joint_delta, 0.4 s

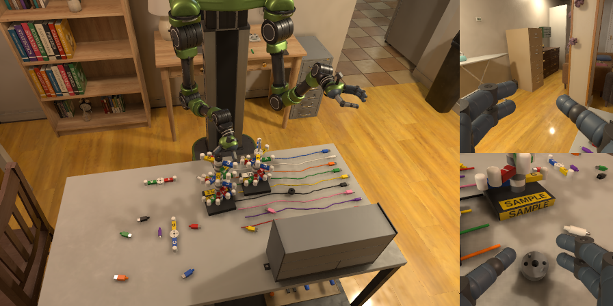R joints -22 -9 122 -6 -55 107, 563 -140 799, 75 -44 -50, -39 -90 21, 44, tips 0 -31 146, 12 30 147, -12 29 147. L joints 28 9 141 34 -71 68, 571 437 1099, 81 58 -2, 57 -81 -14, 43, tips 0 31 145, 12 -30 146, -12 -30 146. Torso joints 460. Base. Camera 1475 -298 1837, -68 15 -72, 19 98 2

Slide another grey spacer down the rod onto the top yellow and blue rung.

R501491469499539503490t500505500i500496500m500495500 L500500500500500500501t500500500i500500500m500501500
